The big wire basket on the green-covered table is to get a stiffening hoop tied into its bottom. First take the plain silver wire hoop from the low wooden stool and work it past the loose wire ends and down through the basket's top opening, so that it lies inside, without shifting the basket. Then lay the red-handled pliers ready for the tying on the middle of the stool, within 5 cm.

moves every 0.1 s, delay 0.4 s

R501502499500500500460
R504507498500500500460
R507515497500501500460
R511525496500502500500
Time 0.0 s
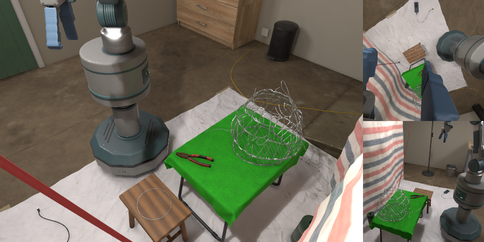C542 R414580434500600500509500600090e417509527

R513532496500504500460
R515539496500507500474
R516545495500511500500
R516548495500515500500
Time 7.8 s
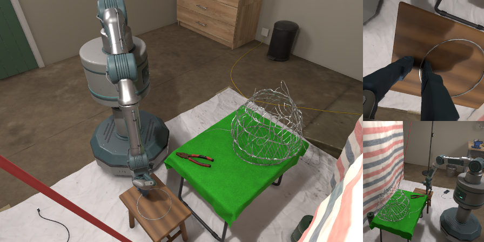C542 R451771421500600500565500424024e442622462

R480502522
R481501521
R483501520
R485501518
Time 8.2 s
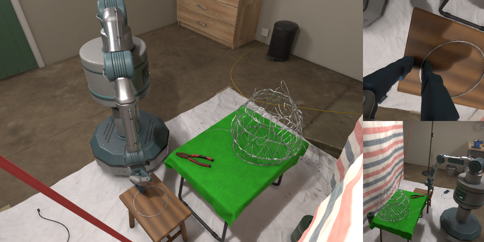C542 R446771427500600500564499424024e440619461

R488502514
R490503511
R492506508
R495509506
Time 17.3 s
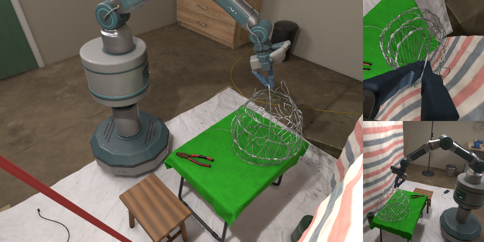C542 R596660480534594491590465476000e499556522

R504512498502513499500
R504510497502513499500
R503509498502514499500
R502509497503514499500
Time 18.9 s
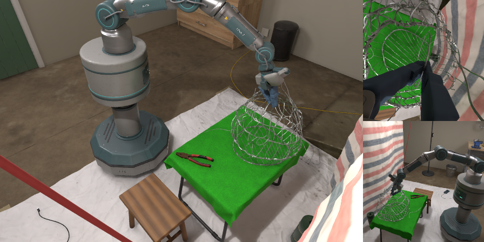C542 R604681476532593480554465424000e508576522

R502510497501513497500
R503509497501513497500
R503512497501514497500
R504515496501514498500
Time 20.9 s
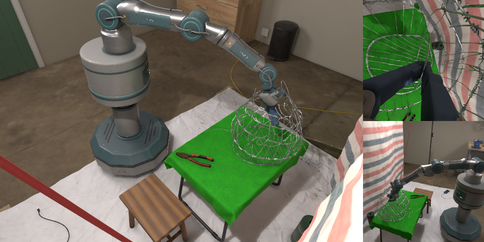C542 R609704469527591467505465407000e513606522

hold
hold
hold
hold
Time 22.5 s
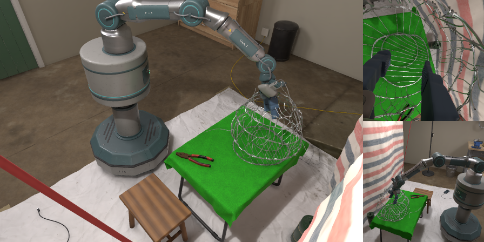C542 R605691470528590466505463407070e512590523

R487464500
R487464499501500500500
R487464498
R486463497
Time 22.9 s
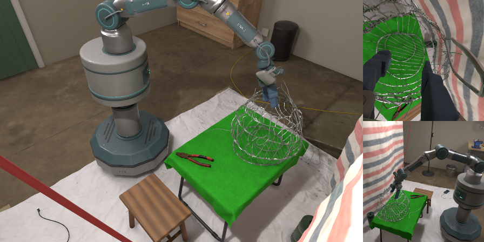C542 R601678470528589465505462408070e508573524

R481463496501501501500
R474465495501502501500
R462475492502504502500
R452489487503505504500
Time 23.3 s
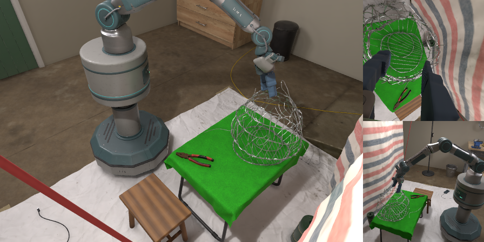C542 R595660470529589465505463407070e502559525

R447506483505507505500
R447519482505507505500
R449529481505508505500
R451533481505508505500
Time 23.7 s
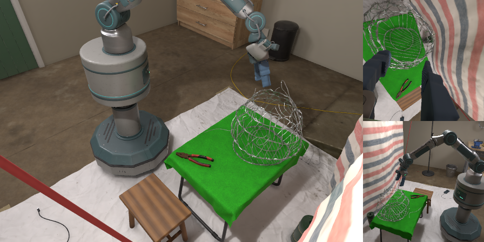C542 R582648468527590466502464407070e493545526

R454537481505508505500
R456539482505508505500
R458541482505508505500
R459542482506508504500
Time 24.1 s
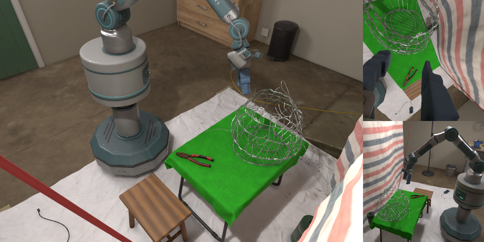C542 R564653463519593469496470405070e485539521

R460544483506508504500
R462545483505508504500
R464546484505508504500
R465547484505508504500
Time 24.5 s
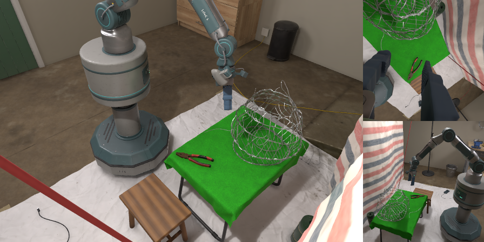C542 R543670455510596476486477404070e483543513

R466548485505508503500
R468550486505507503500
R472549488505506502500
R477548490504505502500
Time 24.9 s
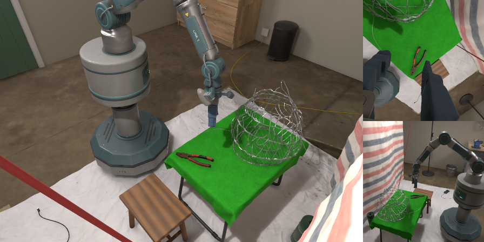C542 R528688449503598483476484404070e483551502

R482544491502504501500
R486540493501502501500
R491534495
R495528497500500500500
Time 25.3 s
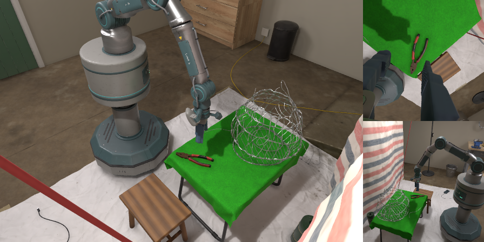C542 R516705445498599489468489406070e482564491

R497521499
R499515499
R500509499
R501505499
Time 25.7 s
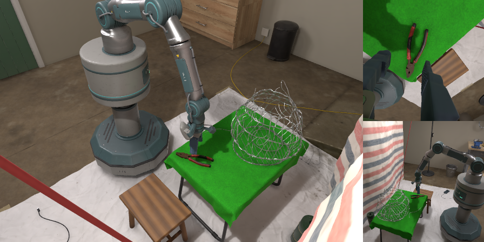C542 R510722442497600492465491407070e481577485

R500503500
hold
hold
hold
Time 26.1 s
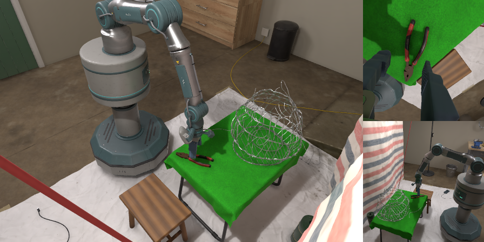C542 R509727442497600492465491407070e482582483

R501508498
R500514498500501500500
R500520498
R501521498
R500522499
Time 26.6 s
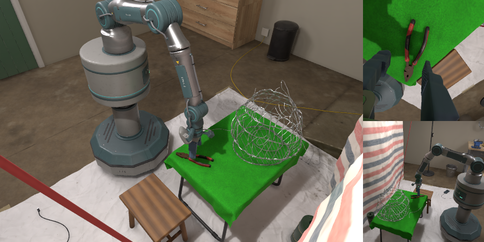C542 R509728442497600492465491407070e482582483

R500519499
R500514499
R500511500
hold
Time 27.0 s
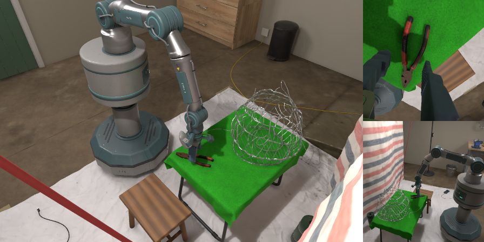C542 R509734441497600492464491407070e483588482

R501504500
hold
hold
hold
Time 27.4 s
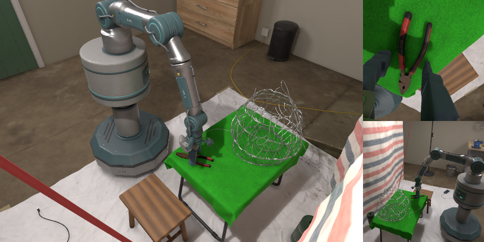C542 R509740441497600492464491407070e483593482

R500502500500500500460
R500502499500500500460
R500502499500500500460
R500502499500500500460
R500502500500500500490
R500502500500500500490
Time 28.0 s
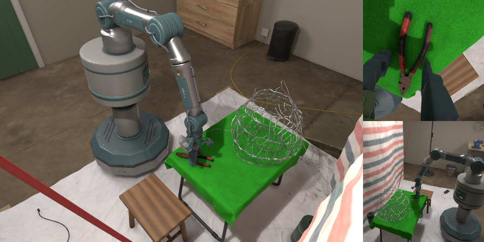C542 R509740441497600492464491407070e483594482

R500502500501500500490
hold
hold
hold
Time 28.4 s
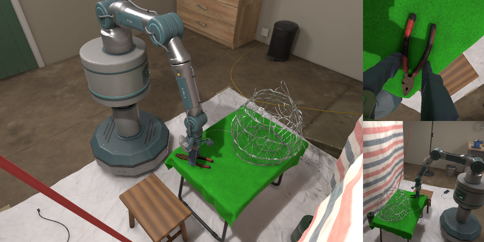C542 R509740441497600492464491407049e483594482

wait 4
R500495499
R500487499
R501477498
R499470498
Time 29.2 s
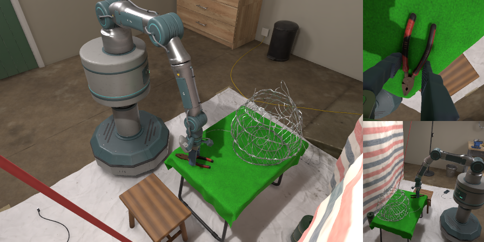C542 R509740441497600492464492407049e483594482

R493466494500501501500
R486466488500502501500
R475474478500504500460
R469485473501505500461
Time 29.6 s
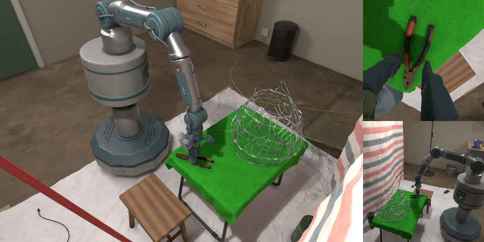C542 R509733441497600492464492407050e482589482

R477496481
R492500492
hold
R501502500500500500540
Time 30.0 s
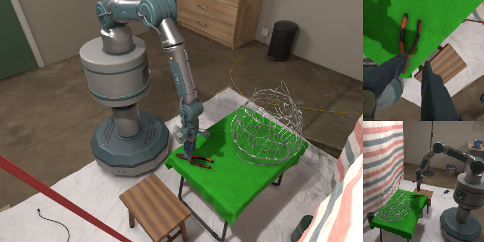C542 R501721435497600492460491409037e477577481

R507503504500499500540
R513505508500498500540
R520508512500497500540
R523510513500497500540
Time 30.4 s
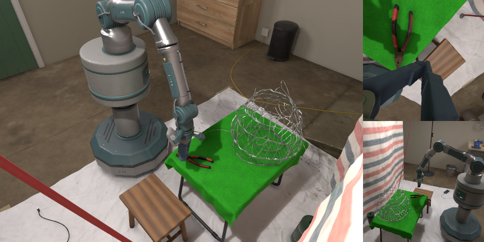C542 R497720432497600493459492409000e473576478

R521513512500497501529
R516515510500497501500
R510515506500497500500
R506512502
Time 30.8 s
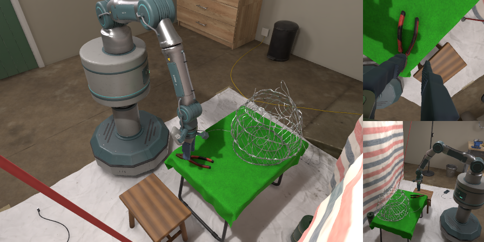C542 R503721435497600493461492408045e476577480

R502509501
hold
hold
R500502499
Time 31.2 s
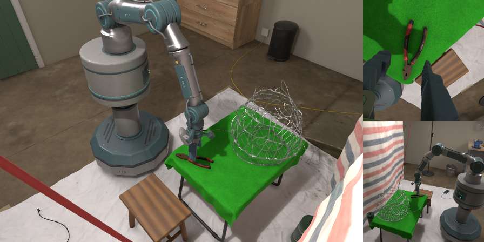C542 R509726438496600492465491407070e481582483

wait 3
R500503500
R500505500
R500507500
R501507499
R501508499
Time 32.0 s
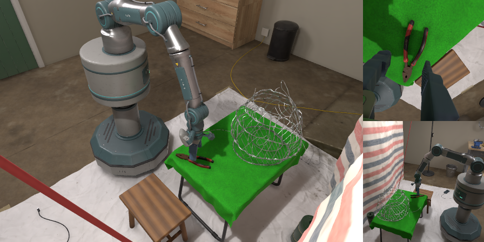C542 R509728439497600492465492407070e481584482

R500508500
R500508500
R500507499499501500500
R501508499
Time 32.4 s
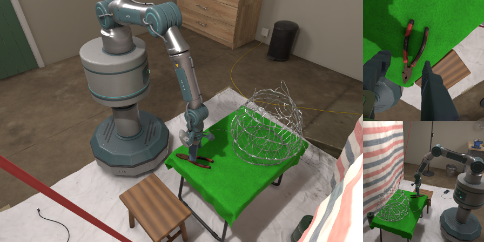C542 R509729439497600492465492407070e481585482

R501508500
R501508500
R500507500
R500507499
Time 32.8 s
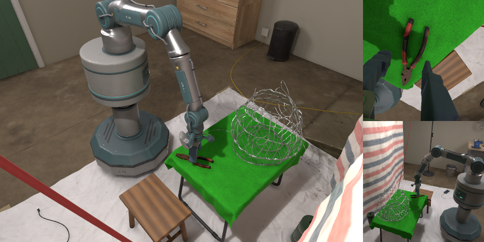C542 R509732439497600492465491407070e482587482

R500507499
R501508499
R501508500500501500500
R500508500
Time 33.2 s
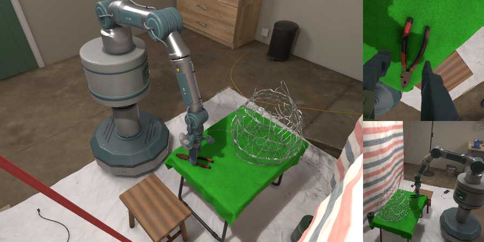C542 R509734439497600491464491407070e482590482

R500508500
R500508499
R501507499
R501507499
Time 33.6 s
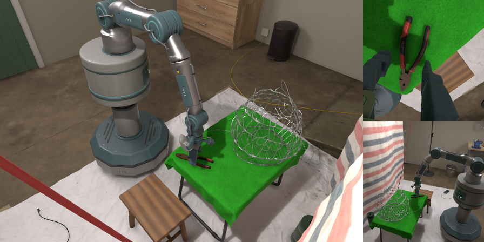C542 R510737439497600491464491407070e482592481

R500506500
R500505500
R500504500
R500504500
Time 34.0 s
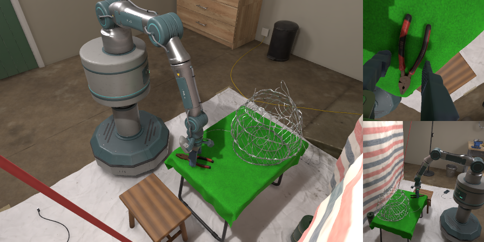C542 R509739439497600491464491407070e482594481

R500504500
R500504499
R500504499
R500504500
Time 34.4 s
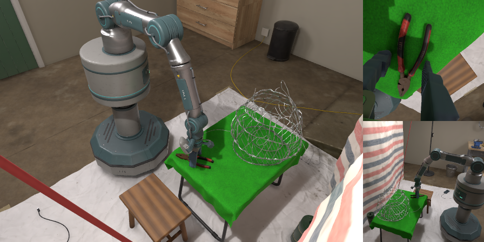C542 R510740438497600491464491407070e483595481

R500502500
hold
hold
hold
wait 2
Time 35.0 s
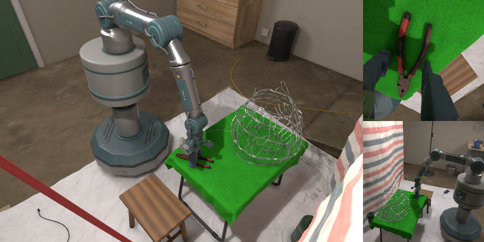C542 R509741439497600491464491407070e483596481

R501501499500500500460
R501501499501500500460
R501501500501500500460
R500501499500501500460
R500501499500500500490
R500501499500500500490
R500501499500500500490
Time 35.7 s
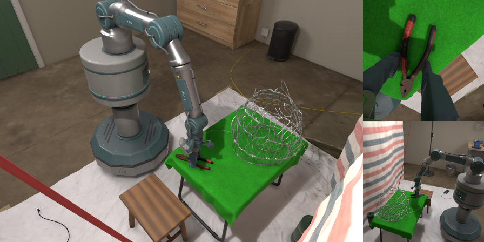C542 R510741439497600492464491407051e483596481

hold
hold
hold
hold
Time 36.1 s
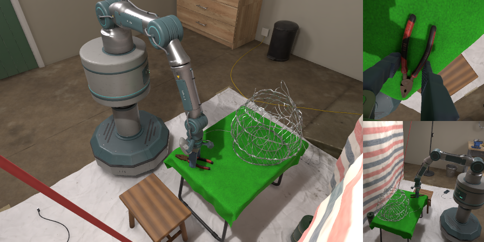C542 R509741439497600492463491407051e482596481

hold
R501497500
R501492500
R501486500
R500484500
R500483499
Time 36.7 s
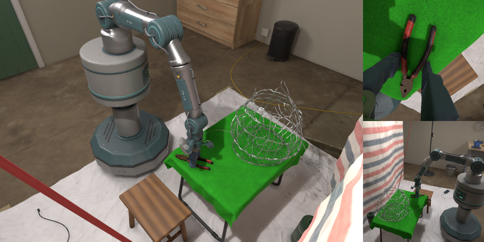C542 R509741439497600492463491407051e483596481

R500486500
hold
R500498500
hold
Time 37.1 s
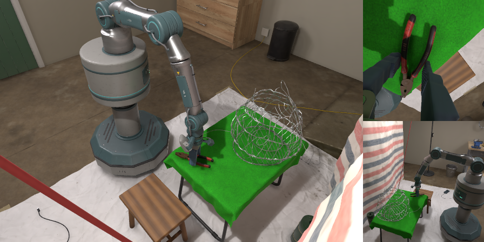C542 R510736439497600491463491407051e482591482

hold
hold
R497496496
R493491493
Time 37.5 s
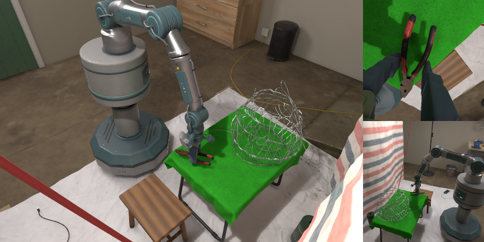C542 R509732439497600492463491407051e482588482

R487487488
R481488484501502500500
R475491478501504500500
R470495474500505500500
R465499469500506500500
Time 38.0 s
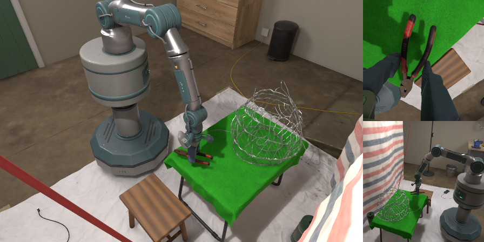C542 R508730437497600491463491407051e481586481

R461503467500508500500
R459508465500509501500
R460511466500508501500
R461516467500508501500
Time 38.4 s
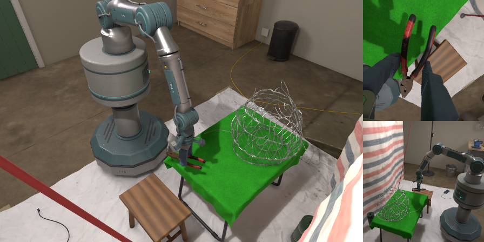C542 R496726428497600492458491409051e473583477

R462521468499508500500
R464529471499508500500
R468534474500508500500
R475540480500508500500
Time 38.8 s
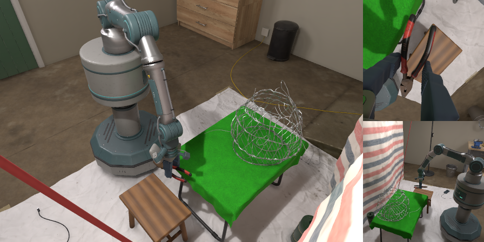C542 R479729415495600493448492415051e462587469

R482543486499507500500
R489542492499505500500
R494538495499503500500
R498533497
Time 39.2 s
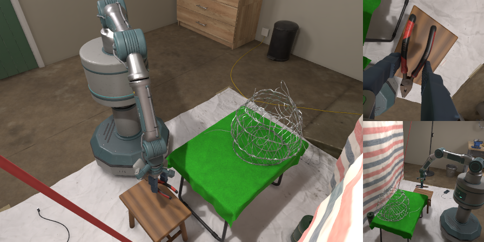C542 R465741404494600494439492421051e452600463

R499530499
R500525499
R501521500
R501516500
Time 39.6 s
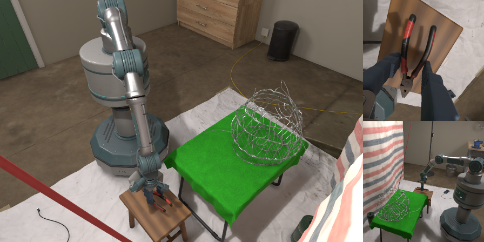C542 R460757400494600494434491426051e448619463

R501513500
R501510500
R501508500
R500507500
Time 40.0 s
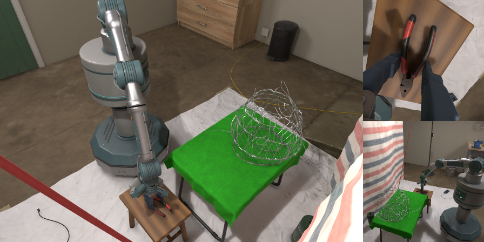C542 R460766400494600493434491426051e447632465

R500506499
hold
hold
hold
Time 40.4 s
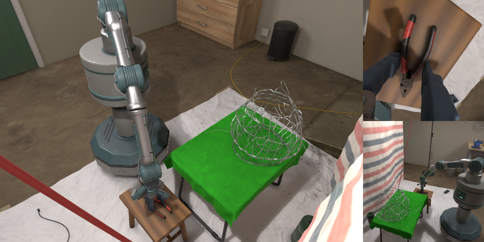C542 R460770400494600493434491426051e446637467

R501503500500500500519
hold
hold
hold
hold
